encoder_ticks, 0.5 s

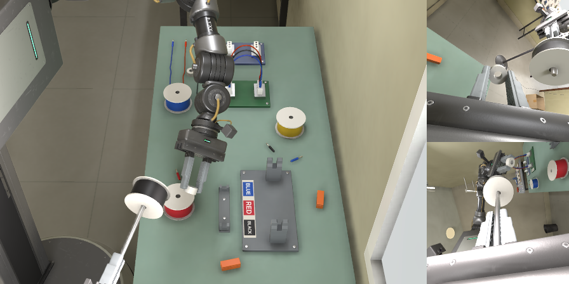R joints 55 64 -97 96 11 60 -32, 440 -243 278, 0 100 6, 0 6 -100, 10. L joints 75 35 -103 101 -16 11 -78, 509 17 236, 3 -87 -49, -77 -34 54, 27. Torso joints 854. Base. Camera 822 -816 1358, -20 64 -74, 95 30 0
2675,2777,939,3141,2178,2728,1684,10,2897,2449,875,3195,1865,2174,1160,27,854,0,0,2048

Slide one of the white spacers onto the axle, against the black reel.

2664,2775,947,3138,2192,2735,1692,0,2752,2550,953,3310,2039,2189,1197,0,854,0,0,2048
